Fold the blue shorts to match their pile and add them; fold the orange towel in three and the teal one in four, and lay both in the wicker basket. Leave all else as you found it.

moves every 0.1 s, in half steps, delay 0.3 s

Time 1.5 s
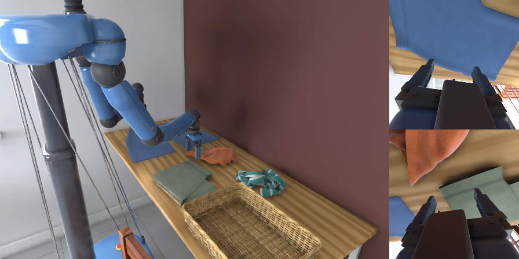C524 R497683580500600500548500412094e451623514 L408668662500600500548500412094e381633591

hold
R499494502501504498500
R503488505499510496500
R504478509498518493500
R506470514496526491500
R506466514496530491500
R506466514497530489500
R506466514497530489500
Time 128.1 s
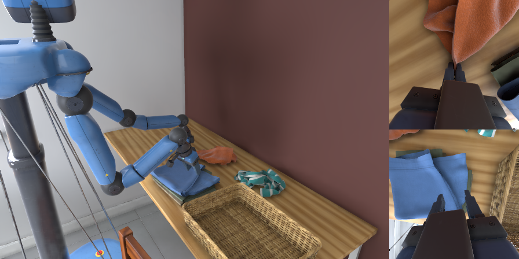C524 R498670516528591532575500434050e417656471 L491702612517598498489500401007e408629583

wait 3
L497490503499504502500
L492478506501508504500
L488464511502512507500
L481458517501516511500
L475458524501520511500
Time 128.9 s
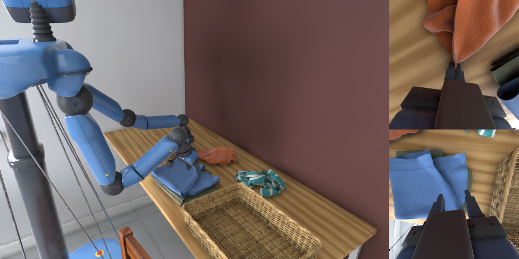C524 R498670516528591532575500434050e417656471 L491700612516599498487500401004e408629583

L470464527502522509500
L467470528504520509500
L462476531504518509500
L460480532502518509500
L460484530502516507500
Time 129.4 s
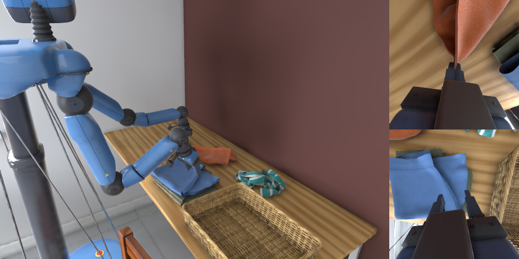C524 R498670516528591532575500434050e417656471 L484690618508600498470500405004e407629586

L468490524503512505500
L477496516501510504500
L489498509
L497500503
hold
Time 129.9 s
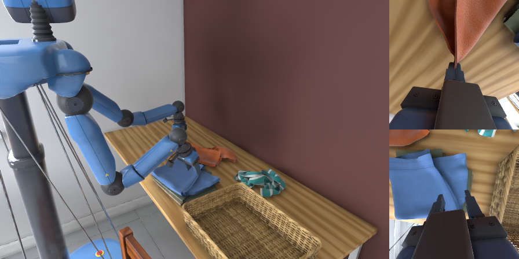C524 R498670516528591532575500434050e417656471 L474686626501600500457500410004e403631588

hold
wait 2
B500505500
B501515500
B502526499
B502535499
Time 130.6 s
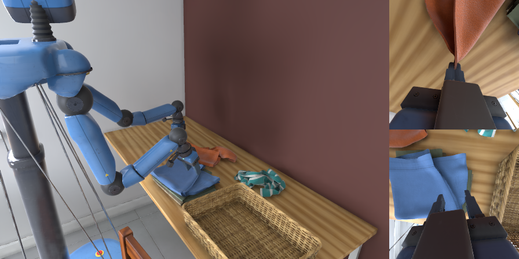C524 R497670517527591532575500434050e417656472 L473686627500600500456500410004e403631589

B502544500
B503551500
L498498501500502500500 B504556500
B504559499
B504561499
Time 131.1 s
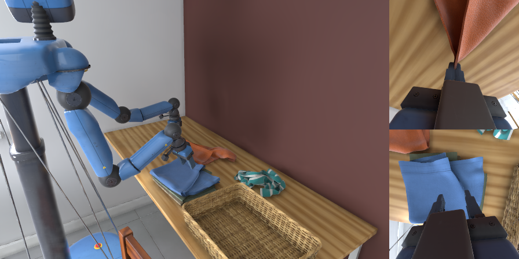C524 R488670535528591532575500434050e408656490 L464686646500600500456500410004e394631608

B504562500
B504561500
B503558499
B503553499
B503546500
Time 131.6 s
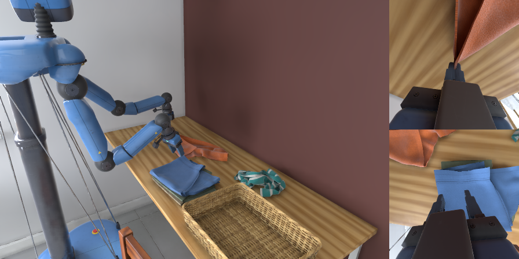C524 R474670567528591532575500434050e393656522 L450686677500600500455500411004e380631639

B502538500
B502529500
B501520500
B501510500
hold
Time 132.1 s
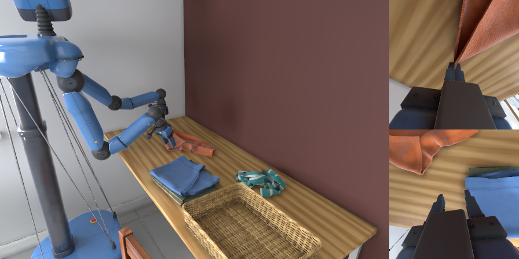C524 R463670589528591531575500434050e383656543 L440686699500600500455500411004e369631661

hold
hold
L500500500
hold
hold
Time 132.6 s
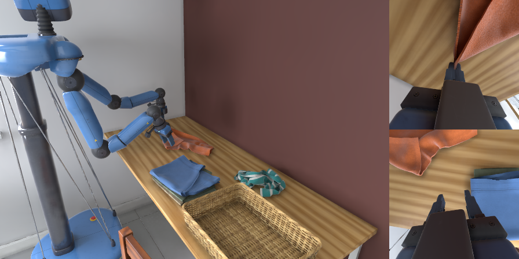C524 R463670590528591532575500434050e382656546 L439686700500600500455500411004e368631663

hold
hold
hold
hold
hold
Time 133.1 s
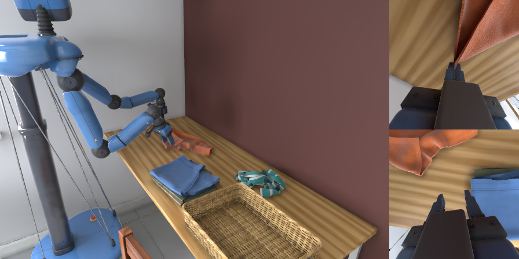C524 R463670591528591532575500434050e382656546 L439686701500600500455500411004e368631663

hold
L496500499 B501500500
L493500496 B503500500
L490500493 B506500500
L486500492 B509500500
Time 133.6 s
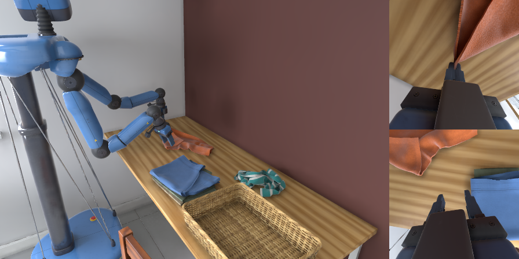C524 R463670591528591532575500434050e382656546 L439686701500600500455500411004e368631663

L480500490 B512500500
L478500490 B513500500
L477502487 B514500500
L477500487 B514500500
L479498488 B512500500
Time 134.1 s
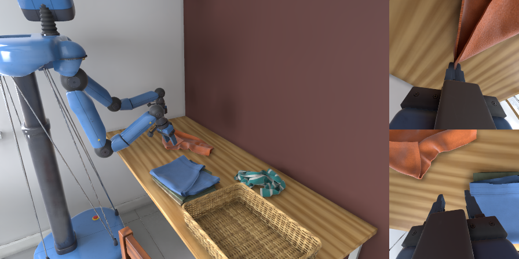C524 R467670593528591532575500434050e386656548 L439686701500600500455500411004e368636663

L482500491 B510500500
L484500491 B508500500
L487498494 B506500500
hold
L498498499
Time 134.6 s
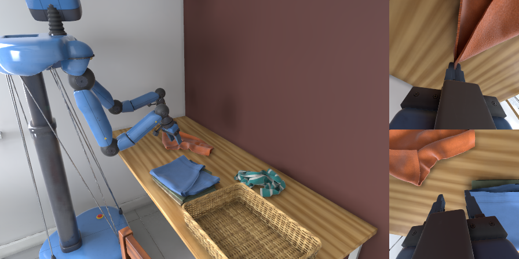C524 R473670596528591532575500434050e392656551 L439686701500600500455500411004e369640664

hold
hold
hold
hold
hold
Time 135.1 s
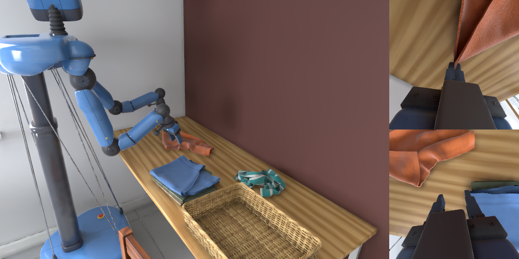C524 R473670596528591532575500434050e393656552 L439686701500600500455500411004e369641664

hold
hold
R499502510500494500500
R502506523500484500500
R504510538498476499500
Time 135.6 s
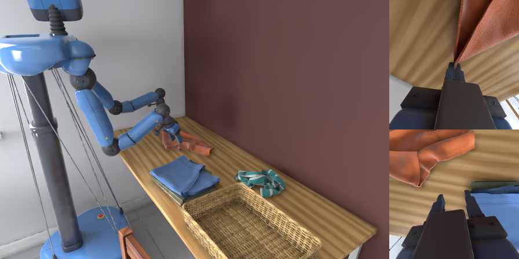C524 R474670596528591532575500434050e393656552 L439686701500600500455500411004e369641664

R503512549498470499500
R504512551498468501500
R502512551498468501500
R502512551498468499500
R503514549498468499497
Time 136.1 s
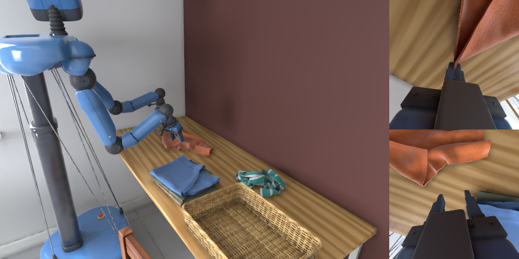C524 R475673607519591536588500453050e398654555 L439686701500600500455500411004e369641664

R503514549498468499500
R503512549498468499500
R504512551498468499500
R505512549498468499500
R503512549498468499500
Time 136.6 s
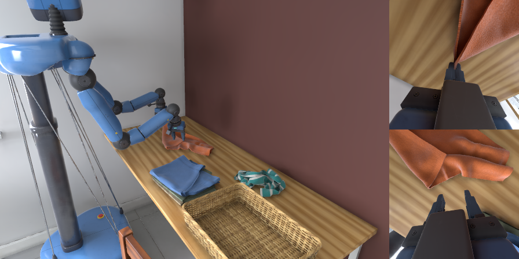C524 R475677621508592538599499483050e405650562 L439686701500600500455500411004e369641664

R503512549498468501500
R503514549498468501500
R503514547498468499500
R503512547498468499500
R503512549498468499500
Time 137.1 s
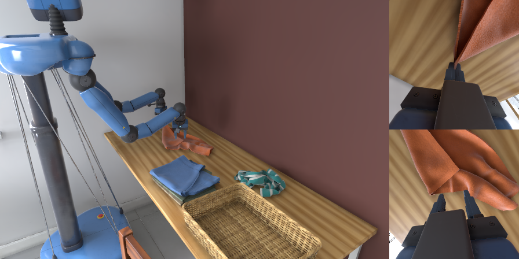C524 R476681635495593536599499514047e414644571 L439686701500600500455500411004e369641664

R503512549498468499500
R503512547498470499500
R504510537500476500500
R503506526500484500500
R501502511500492500500
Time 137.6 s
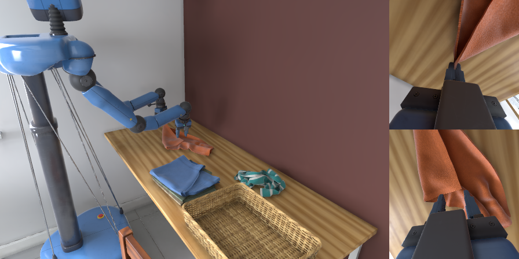C524 R477685649485594531590500544047e423634582 L439686701500600500455500411004e369641664

hold
hold
R500498500
R499500502500500500497
R496504505
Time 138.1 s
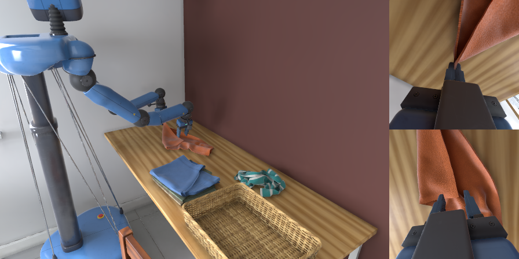C524 R478686652482594530586500551047e426630585 L439686701500600500455500411004e369641664

R493510510
R490520514
R489528516
R493532510
R496534505
R498530501
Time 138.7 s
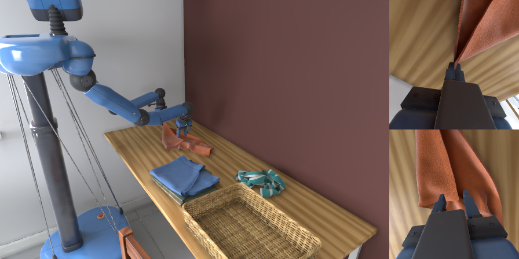C524 R476689655482594529586500551044e425629587 L439686701500600500455500411004e369641664

R500520500
R501508498
hold
hold
R500500500500500500491
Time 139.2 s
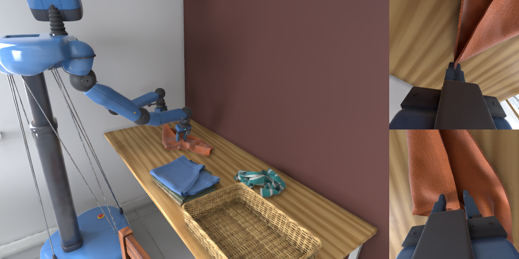C524 R475697656482594530586500551044e426628588 L439686701500600500455500411004e369641664

hold
hold
hold
hold
hold
R500498500500500500493
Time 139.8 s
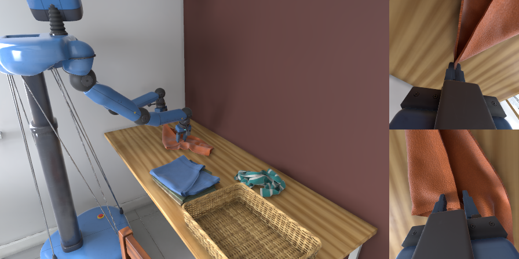C524 R476697656482594530586500551035e426628588 L439686701500600500455500411004e369641664

hold
hold
hold
R500500500501500498490
R500500500501500498490
R498500499500500500503
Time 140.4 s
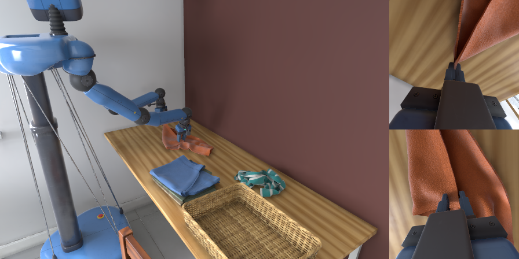C524 R476697656482594530586500551028e426628588 L439686701500600500455500411004e369641664

hold
R500500500500500500495
hold
hold
hold
R498498499500500500495
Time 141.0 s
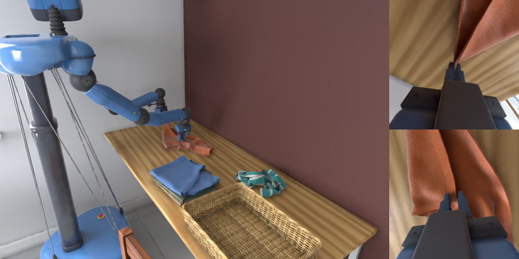C524 R476697656483594530586500551020e426628588 L439686701500600500455500411004e369641664

hold
R500500500
hold
hold
R500500500500500500495
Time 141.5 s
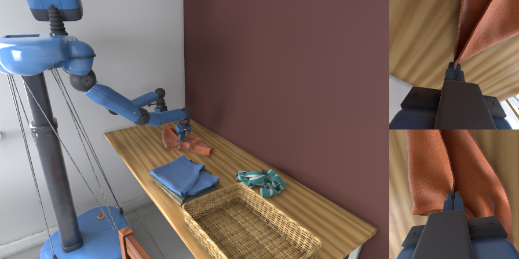C524 R475697656483594530586500551006e425628587 L439686701500600500455500411004e369641664

hold
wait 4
R498496499 L500496500
R498488499e500488500 L500488500e500490500
R500476500e501474502 L500476500e500476500
R500466500e501462502 L498466499e500466500
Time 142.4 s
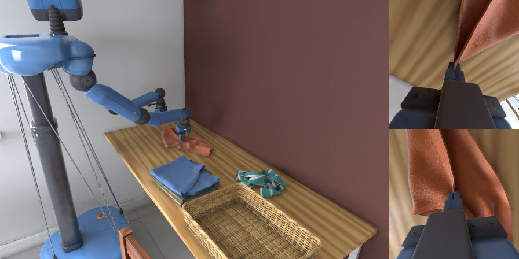C524 R476697656483594530586500551003e425628587 L439686701500600500455500411004e369641664

R499456498e500460500 L498458499e500460500
R499448498e498458499 L498448499e502456501
R498448499e500458500 L500446500e502456501
R500454500e502458501 L500454500e502458501
R500460500e502458501 L500460500e500460500
